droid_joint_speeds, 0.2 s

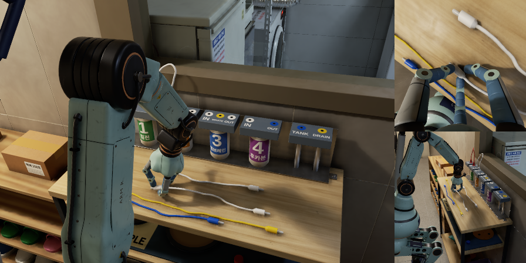R joints -2 3 124 27 42 70, 368 86 19, 0 31 -95, 2 -95 -31, 20, tips 0 -20 146, 15 8 147, -15 9 147. Torso joints 53. Base. Camera -277 -303 718, 76 31 -57, 34 -94 -5

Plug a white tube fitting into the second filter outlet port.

[-0.03, -0.01, 0.00, -0.01, 0.00, 0.04, 0.90, 0.000, 0.000, 0.000, -0.016, -0.009, 0.001, 0.015, -0.009, 0.001, 0.000, 0.000, 0.000, 0.00]
